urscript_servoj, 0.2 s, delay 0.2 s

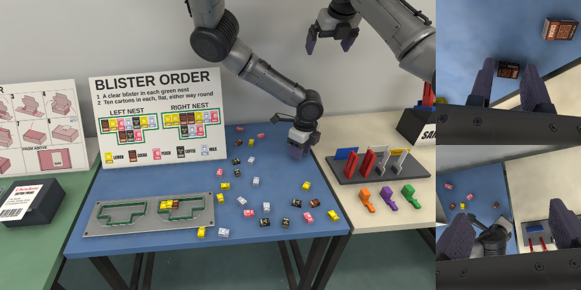R joints -24 3 -23 138 -15 -94 17, 269 -135 323, 37 0 -93, 0 -100 0, 94. L joints 29 -3 -119 65 31 -57 -37, 159 -66 22, 0 0 -100, 64 -77 0, 35. Torso joints 671. Base. Camera -456 207 576, 78 0 -63, -6 -100 -6
servoj([-0.4175, 0.0464, -0.4046, 2.4124, -0.2582, -1.6422, 0.3002]) # right
rq_move(0) # right
servoj([0.4980, -0.0468, -2.0713, 1.1376, 0.5477, -0.9968, -0.6405]) # left
rq_move(161) # left
set_torso([0.671])
set_base([0.000, 0.000, 0.0000])

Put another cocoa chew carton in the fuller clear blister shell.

servoj([0.4911, -0.0522, -2.0730, 1.1123, 0.5486, -0.9808, -0.6513]) # left
set_base([0.000, 0.000, 0.0002])
